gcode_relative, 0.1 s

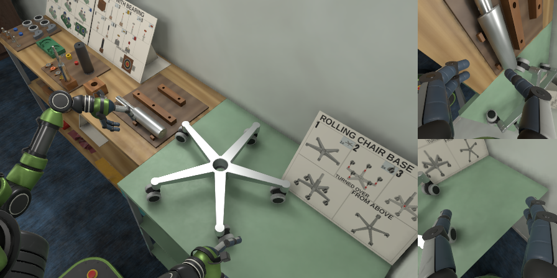R 450 -434 144, 64 -51 -57, -62 -79 0, 126, tips 0 -75 146, 12 74 147, -12 74 147. L 575 243 96, 47 -25 -85, 65 -56 52, 62, tips 0 40 146, 12 -39 146, -12 -39 146. Base. Camera 197 -565 1033, 45 43 -78, 68 -73 -1

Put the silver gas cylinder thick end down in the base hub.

T2 G91 G1 X6.1 Y11.5 Z1.6 A-1.7 B2.3 C2.3 S62.1
